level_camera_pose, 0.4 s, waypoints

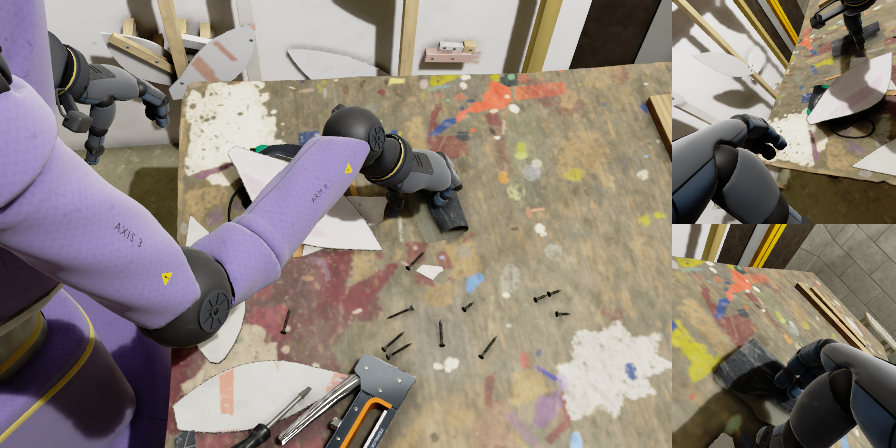R 101 848 592, -1 100 0, 97 1 24, 41, tips 17 12 106, 26 69 106, 7 69 106. L -271 727 605, -9 99 -10, -64 -13 -75, 83, tips 17 11 104, 26 -92 107, 7 -92 107. Camera 881, -1 84 54, 100 1 0
R525712398499600500597501524041t500500500i500500500m500500500 L432682401491599490436487425083t500500500i500500500m500500500

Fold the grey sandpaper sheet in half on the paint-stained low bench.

R524711398499600500597500524041t500499500i500501500m500499500
